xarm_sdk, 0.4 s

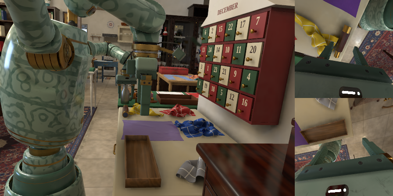R 396 -376 984, 0 1 -100, 0 -100 -1, 110. L 365 280 862, 0 0 -100, -99 -13 0, 62. Base. Camera 342 -908 1118, 12 97 -21, 99 -11 6
right.set_servo_cartesian([396.2, -375.5, 984.1, -179.5, -0.2, -0.3])
right.set_gripper_position(850)
left.set_servo_cartesian([364.7, 280.4, 862.3, -179.8, 0.0, -82.7])
left.set_gripper_position(477)
base.move(0.0, 0.0, 0.0)

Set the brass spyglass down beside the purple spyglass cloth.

right.set_servo_cartesian([396.1, -375.6, 984.1, -179.5, -0.2, -0.3])
left.set_servo_cartesian([365.1, 268.6, 824.9, -179.7, 0.0, -90.1])
base.move(0.0, -0.1, 0.0)
